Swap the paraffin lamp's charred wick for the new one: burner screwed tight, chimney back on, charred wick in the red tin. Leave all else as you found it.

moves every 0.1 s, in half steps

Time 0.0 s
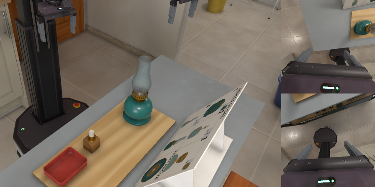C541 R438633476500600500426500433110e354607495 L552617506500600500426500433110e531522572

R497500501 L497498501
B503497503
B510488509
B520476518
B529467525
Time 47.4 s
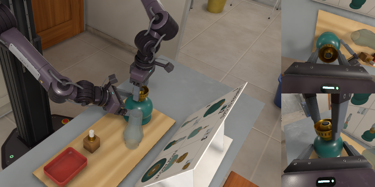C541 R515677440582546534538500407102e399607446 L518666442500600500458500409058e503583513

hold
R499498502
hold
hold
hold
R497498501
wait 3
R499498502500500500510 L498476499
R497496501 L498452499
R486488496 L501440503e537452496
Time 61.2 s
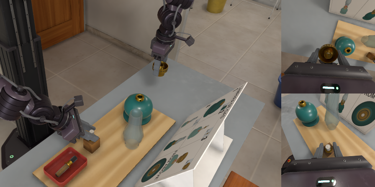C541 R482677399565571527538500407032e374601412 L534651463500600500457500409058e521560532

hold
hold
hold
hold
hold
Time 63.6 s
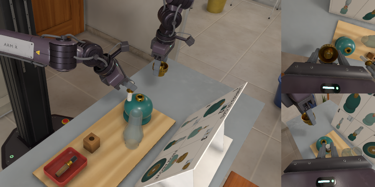C541 R513648433565571527538501407015e389604421 L534651463500600500457500409058e521560532

R558498570
R539506549
R516514524
R503508507 L496496500
R497502501
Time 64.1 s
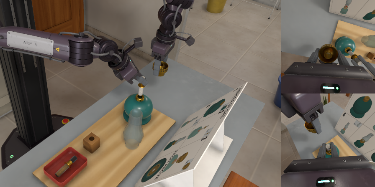C541 R521650443565571527538500407015e397605425 L534651463500600500457500409058e521560532

hold
hold
hold
hold
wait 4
R495498497
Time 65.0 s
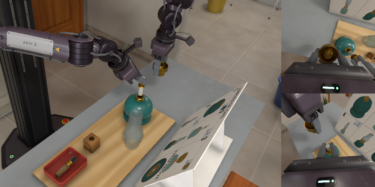C541 R521650443565571527538500407015e397605425 L534651463500600500458500409058e521560532

hold
hold
hold
R496500500
R495504501
R496506502
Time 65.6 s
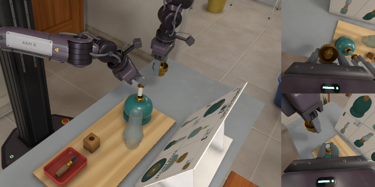C541 R520651442565571527538500407015e397605425 L534651463500600500457500409058e521560532

R497508501
R497508501
R496510500
R496508500
hold
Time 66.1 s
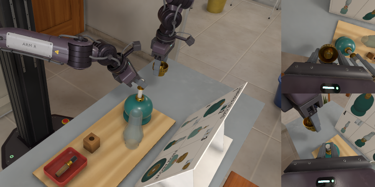C541 R520653443566570527538500407015e397605425 L534651463500600500458500409058e521560532

hold
R497518498
R497534498
R497534498
R496530500
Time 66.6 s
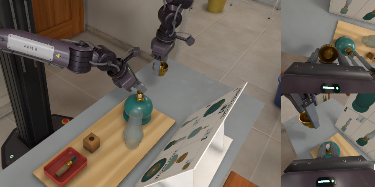C541 R520659442565571527538501407015e397605426 L534651463500600500458500409058e521560532

R496524500
R496516500497502501529
R497506498
R496502500500500500500
hold
